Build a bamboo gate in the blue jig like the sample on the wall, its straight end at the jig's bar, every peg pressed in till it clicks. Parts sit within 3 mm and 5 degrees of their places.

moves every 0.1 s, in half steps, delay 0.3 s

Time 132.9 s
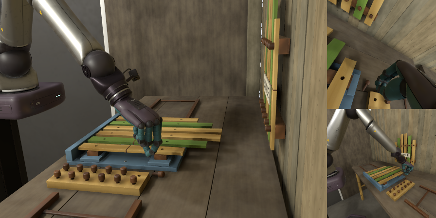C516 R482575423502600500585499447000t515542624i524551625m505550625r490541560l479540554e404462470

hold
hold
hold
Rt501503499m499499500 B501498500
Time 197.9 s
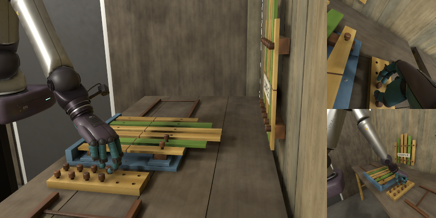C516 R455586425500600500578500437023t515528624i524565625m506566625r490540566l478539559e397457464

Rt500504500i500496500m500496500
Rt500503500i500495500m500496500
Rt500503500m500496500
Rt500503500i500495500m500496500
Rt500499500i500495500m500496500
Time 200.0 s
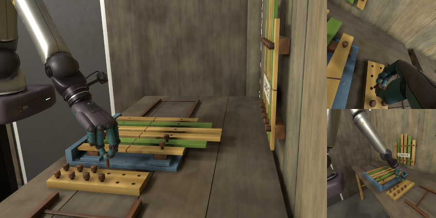C516 R455578425500600500578500437008t515535624i523558625m506559625r490541557l479541552e393452469

R492476570500484500500
R488490587500480500500r500502499
R485496607500474500500
R484498623500472500500
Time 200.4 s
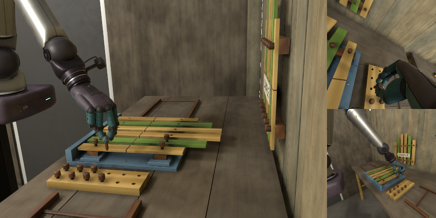C516 R454568431500600500580500441008t515535624i523558625m506559625r490542556l478542551e387447476

R482498633500470500500
R482500637500468500500
R480500635500468500500
R481500627502470500500
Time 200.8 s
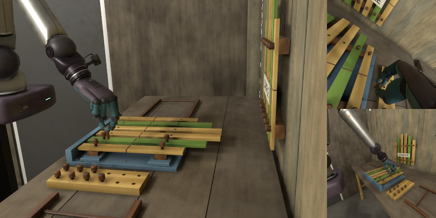C516 R452567449500600500588500453008t515535624i523558625m506559625r490543556l478542551e382443481

R485500615502474500500
R487500595502478500500
R489502577500482500500
R492510555500486500500
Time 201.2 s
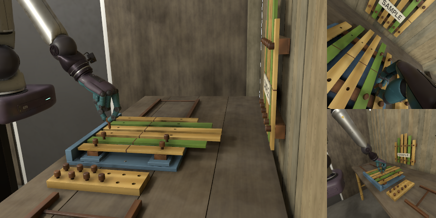C516 R450567471500600500595500469008t515535624i523558625m506559625r490543556l478542551e378441489

R494520536
R496526520502496500500t500509497
R497522508
R498516504
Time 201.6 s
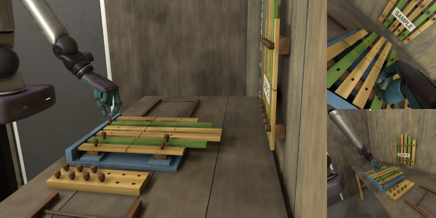C516 R448568484500600499598500479008t515535624i523558625m506559625r490543556l478542551e377440493

hold
R498502500
hold
hold
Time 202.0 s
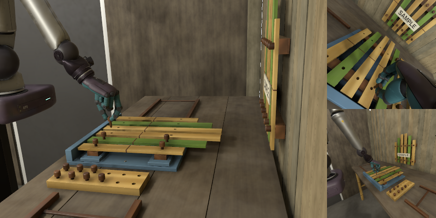C516 R448572486500600500598500480008t515535624i523558625m506559625r490543556l478542551e381441492

hold
R500504498498500502500
R500508498
R500514500498500504500
R500516500498500504500
R500516500
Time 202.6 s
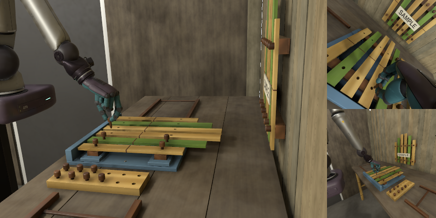C516 R448572485500600500598500480008t515535624i523558625m506559625r490543556l478542551e382441492

R498516500
R496514498
R496512500
R498510500
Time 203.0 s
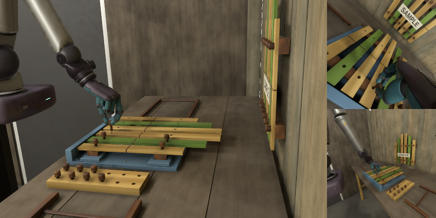C516 R448575486498600499598502480008t515535624i523558625m506559625r490543556l478542551e385442492

R498510500
R498512500
R498514500
R498516500
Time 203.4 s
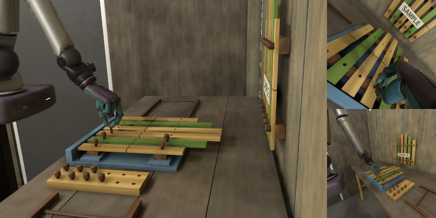C516 R448577485498600498598502480008t515535624i523558625m506559625r490543556l478542551e388443491

R498516500
hold
hold
R496504500
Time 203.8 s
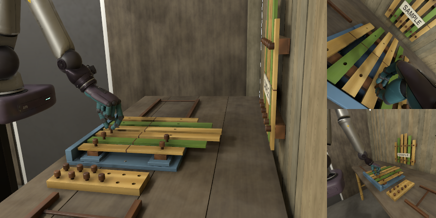C516 R448579485498600498598502480008t515535624i523557625m506558624r490543556l478542551e390444490

hold
hold
Rt500505499i500497499m500498499
Rt500501500i500500501m500499500
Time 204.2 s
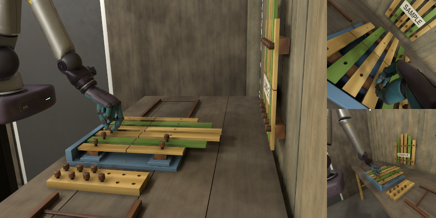C516 R448580485498600498598502480008t514535624i523557625m506558624r490543556l478542551e392445489

Rt500498500i500502500m500502500
Rt500496500i500504500m500504500
Rt500495500i500505499m500505500
Rt500497500
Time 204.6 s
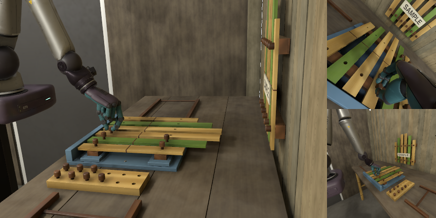C516 R448580485498600498598502480009t514534624i524558625m506559624r490543556l478542551e392445489

Ri500503500r500499502l500499501
Rt501499500i500503500m500502500r500498504l501498503
R498490498r500496505l501498506
R498476498t501498501m500501501r500498506l500499504
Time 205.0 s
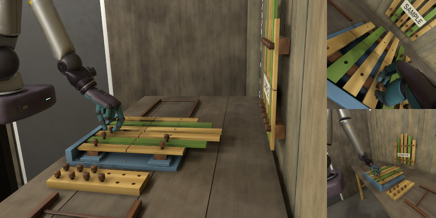C516 R448580486498600498598502480018t514530624i524563625m506563625r490543556l478542551e392445489

R499462492r500500504
R498454480500504500500t500499500r500501503l500500502
R500458462500508500500i500500501r500500502
R503472440500514500500m500501500r500500502
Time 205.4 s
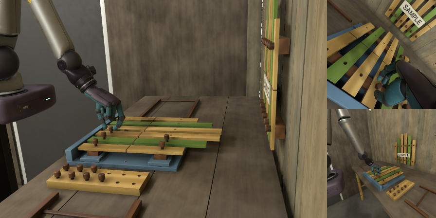C516 R448578485498600498598502480022t515528624i524565625m506565625r490540562l478540556e391444490

R504486416502520500500r500500502l500500502
R507494392502524498500
R506498376500528498500
R508498364500530498500l501499501
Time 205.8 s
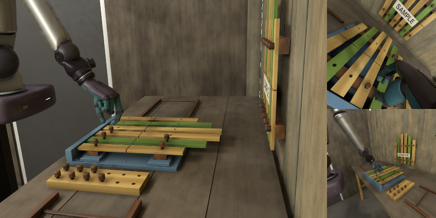C516 R448572479497600499597502475023t515528624i524566626m506566626r490540565l478540558e383442491

R508498360500532498500
R507498358500532498500
R506498360498532498500
R506498362498532498500
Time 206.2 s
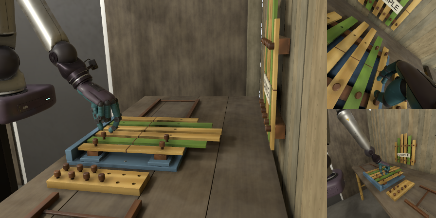C516 R450572461498600500592502462023t515528624i524566626m506566626r490540566l478540559e383443483

R505500370498530498500
R506504382498528498500
R503512402498522498500
R503522426498518500500
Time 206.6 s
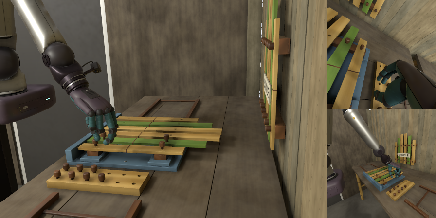C516 R452572435499600500582501443023t515528624i524566626m506566626r490540566l479539560e386446475

R502534450500512500500
R501544470
R500550484
R499550494498502500500
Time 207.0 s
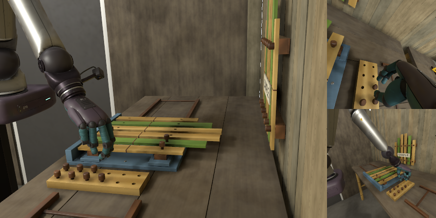C516 R453575418500600500574500433023t515528624i524566626m506566626r490540566l479539560e390451469

R498542500
R498530502
R498518502
hold
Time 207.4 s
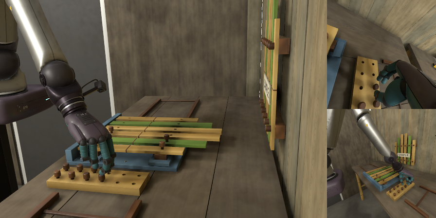C516 R453583415499600500573501432023t515528624i524566626m506566626r490540566l479539560e395456463

hold
hold
hold
hold
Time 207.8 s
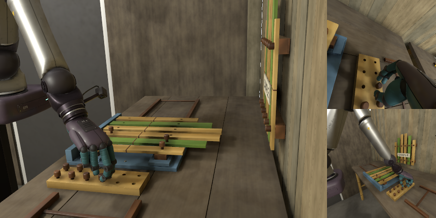C516 R453586415500600500573500432023t515528624i524566626m506566626r490540566l479539560e397458462

Rt500504501i500494500m500494500
hold
R498498500t500505500i500493500
Rt500506499i500493499m500494499
Rt500506500i500493500m500494500
Rt500501500i500497500
Rt500505499i499498499m500499499l500500499
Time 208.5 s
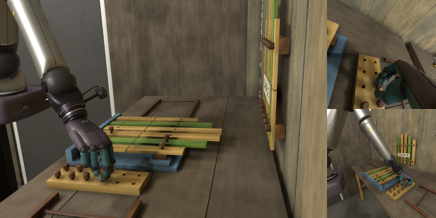C516 R453586415500600500573500432014t515531625i524560626m506561626r490540566l479539560e397458462

Rt501510496i499496497m500498497r500500497l500500498
Rt501513495i499495497m500497497l501500497
R498494502t501511496r500500497
R498488502t501511497i498493498m500493498r500500497l501501497
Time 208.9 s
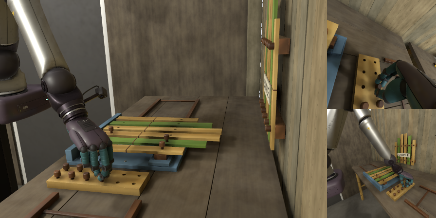C516 R453586415500600500573500432009t515532625i524556626m506557626r490540566l479539560e397458462

R498484502r500500497
R498480500r500500497l500500498
R498478500t502512496r500500497l500500498
R498474502
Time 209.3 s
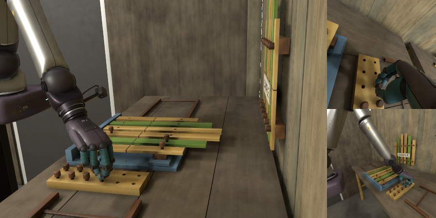C516 R453585415500600500573500432007t515535624i524556625m506559625r490540562l479539556e397458462

R498466502r500501497l500501498
R500456502
R500442502
R503436506500498500500m500493497r499501499l500501499
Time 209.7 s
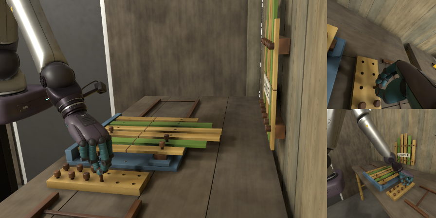C516 R453582415500600500573500432007t515535624i524556625m506558626r490540559l479540554e395456464

R512438520500494500500
R522450533500490500500l500501499
R535468548500486500500t502513496r500501499
R545484564500484500500
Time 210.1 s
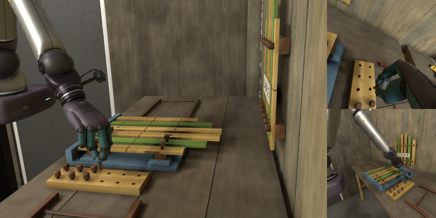C516 R453574416500600500573500432007t515535624i524556625m506558626r490541557l479541552e392451469

R557494579502480500500
R568498592502476500500
R575498601500472498500
R580498608500472498500
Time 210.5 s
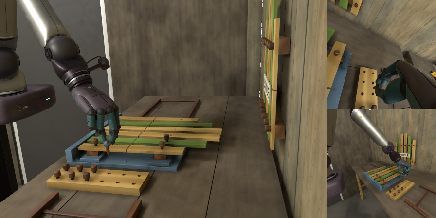C516 R457567421500600499577500436007t515535624i524556625m506558626r490542556l478542551e391449475

R582498610500470498500
R582498612500470500500
R582498610500470500500
R578498608500472500500
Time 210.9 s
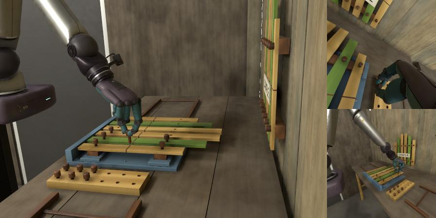C516 R471567439500600500586500449007t515535624i524556625m506558626r490542556l478542551e395449480

R571498597500474500500
R562500586500478498500
R550500568502482498500
R538504553502486498500
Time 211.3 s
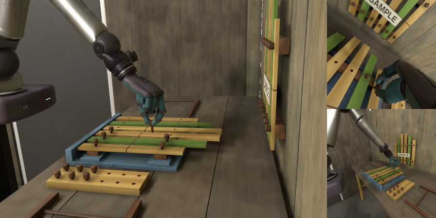C516 R485567457500600500594500465007t515535624i524556625m506558626r490542556l478542551e402451486

R524514535500490500500
R514524522500494500500
R505524511
R502518502
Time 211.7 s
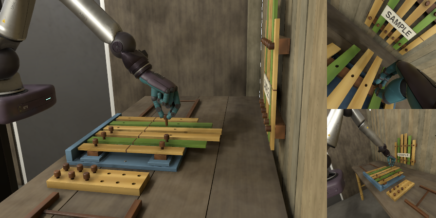C516 R494567470500600500597500476007t515535624i524556625m506558626r490542556l478542551e406453489

hold
hold
hold
hold
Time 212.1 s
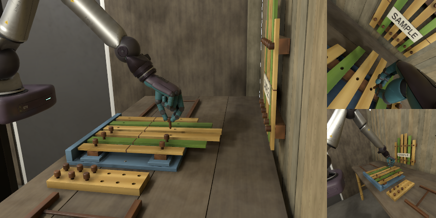C516 R496571473500600500598500478007t515535624i524556625m506558626r490542556l478542551e409455489

R498508498498500500500i499494498m499492496
R500516496
R500522498
R500520498
R498520500
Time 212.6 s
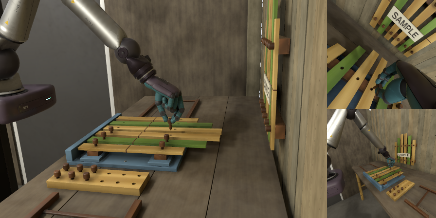C516 R496572473500600500598500478007t515535624i524556625m506558625r490542556l478542551e410455489

R498518500
R498518500
R498518500
R498518500
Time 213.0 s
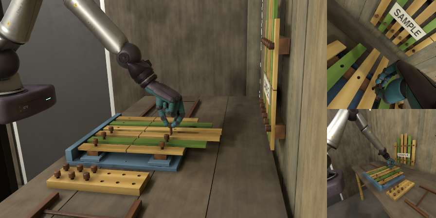C516 R497576473500600499598500478007t515535624i524556625m506558625r490542556l478542551e412457489

R498518500
hold
hold
R496504500
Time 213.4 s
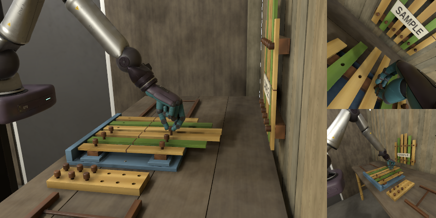C516 R497578473500600499598500478006t515535624i524556625m506557625r490542556l478542551e414459488

hold
hold
R496504500500500502500t500506498i499497499m500497499
Rt499500500i500499500m500499500
Rt500498500i500502500m500502500
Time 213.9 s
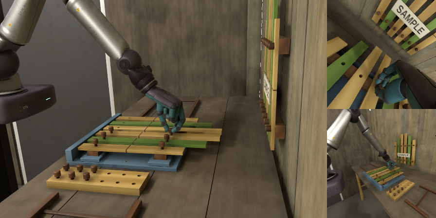C516 R497580473500600499598500478006t516535624i524555625m506557625r490542556l478542551e415459488

Rt500496500i500505500m500504500
Rt500493500i500511500m500508500r500499502l500499501
Rt500494500i500511500m500508500r500497503l500499504
Rt500497500i500506500m500505500r500498506l500499503
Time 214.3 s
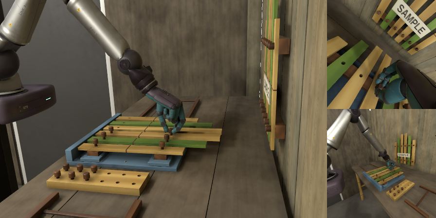C516 R497580473499600499598500478009t515533624i524556626m506558625r490542556l478542551e415460489

Rl501499505
R498490498t500501500i500499500r500500503l501499504
R498476498m501499500r500500502l501499504
R493462495r500500502
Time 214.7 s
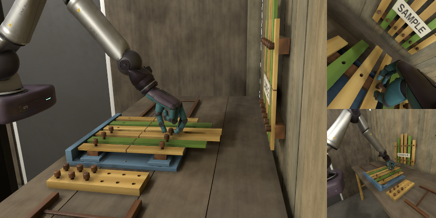C516 R497580473499600499598501478025t515527624i524567626m506566625r490540559l478540554e415460489

R485452488500504498500r500500502
R471458474500508500500r500500502l500500501
R456470461500512500500r500500502
R436486446500518500500
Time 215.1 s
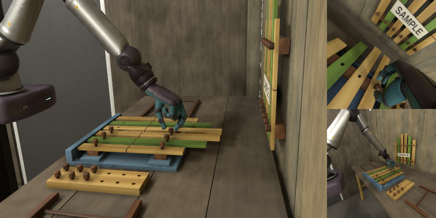C516 R496576472499600499598501478023t515528624i524566626m507566625r490540564l479539559e413458489

R420494430500522500500
R407498419500526500500
R400500412500528500500
R396500409500528500500
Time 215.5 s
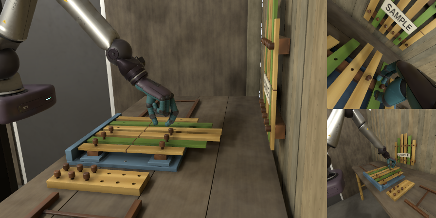C516 R489572466499600499596500471023t515528624i524566626m507566625r490540566l479539560e407454489

R394498409500528498500
R394500409502528500500
R396498409502530500500
R401502416500528500500
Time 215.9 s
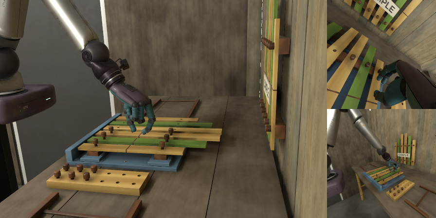C516 R474572453500600499591500458023t515528624i524566626m507566625r490540566l479539560e400450485

R412504423500524500500
R427512439500520500500
R445524455500514500500
R461536469500510500500
